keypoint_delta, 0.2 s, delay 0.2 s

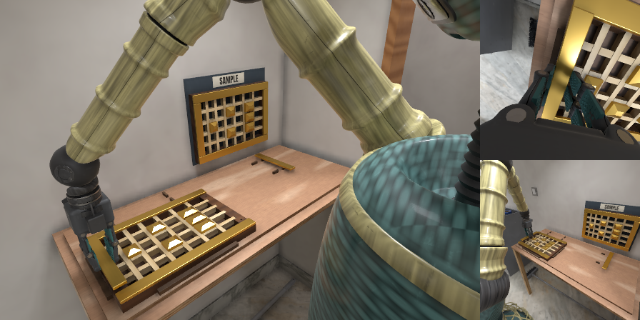R -335 463 519, 0 100 0, 75 0 66, 29. Camera 533, -1 41 91, 100 3 0

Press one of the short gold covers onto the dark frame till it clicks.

R500508500522500520478500481
